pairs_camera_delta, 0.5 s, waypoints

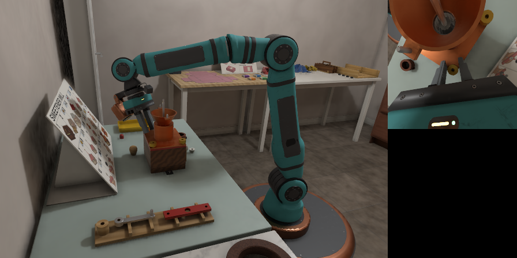R -167 -3 985, 34 92 18, -46 33 -82, 28. Base. Camera 506, 4 -92 -39

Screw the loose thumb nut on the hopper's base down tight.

position x=-19 y=-3 z=+5 rotation rx=-0.4 ry=+0.1 rz=+0.5 | base forward=+0 left=+0 turn_left=+0.0
